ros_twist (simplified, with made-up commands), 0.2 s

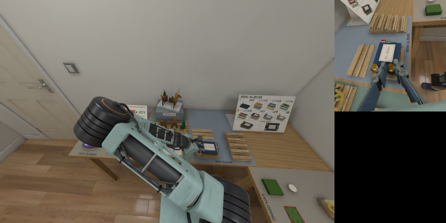R 358 -67 106, 24 -66 -71, -94 -34 0, 21. Base. Camera 1 139 785, 71 3 -71, 5 -100 0

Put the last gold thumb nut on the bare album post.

twist: {linear: {x: -0.003, y: 0.005, z: -0.017}, angular: {x: 0.00, y: 0.00, z: 0.00}}
gripper: {position: 0.012}
cmd_vel: {linear: {x: 0.000, y: 0.000}, angular: {z: 0.00}}
